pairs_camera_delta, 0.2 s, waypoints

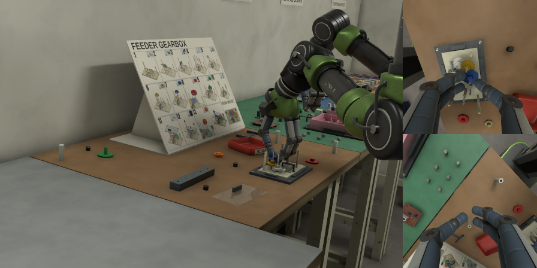R 301 -82 1530, -8 97 25, 25 26 -93, 8, tips 0 -13 145, 12 12 147, -12 12 147. L 181 44 1288, -5 98 22, -71 -19 68, 16, tips 0 17 145, 12 -16 147, -12 -16 147. Base. Camera 391, 9 -96 -25

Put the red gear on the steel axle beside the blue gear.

R: position x=+0 y=+0 z=+0 grip=+1 thumb thumb_x=+0 thumb_y=+0 thumb_z=+0 index index_x=+0 index_y=+0 index_z=+0 middle middle_x=+0 middle_y=+0 middle_z=+0 | L: position x=+1 y=-13 z=-2 grip=+1 thumb thumb_x=+0 thumb_y=+0 thumb_z=+0 index index_x=+0 index_y=+0 index_z=+0 middle middle_x=+0 middle_y=+0 middle_z=+0 | base forward=+0 left=+0 turn_left=+0.0
